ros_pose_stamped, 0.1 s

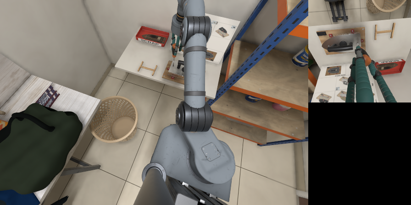R 631 287 221, -1 0 -100, -62 78 0, 38. Base. Camera -5 190 829, 37 15 -92, 36 -93 0
pose: {position: {x: 0.6305, y: 0.2870, z: 0.2211}, orientation: {x: 0.329, y: -0.944, z: 0.001, w: 0.004}}
gripper: {position: 0.0381}
base: {forward: 0.0000, left: 0.0000, turn_left: 0.000}

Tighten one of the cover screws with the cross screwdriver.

pose: {position: {x: 0.6308, y: 0.2878, z: 0.2317}, orientation: {x: 0.366, y: -0.930, z: 0.001, w: 0.004}}
gripper: {position: 0.0243}
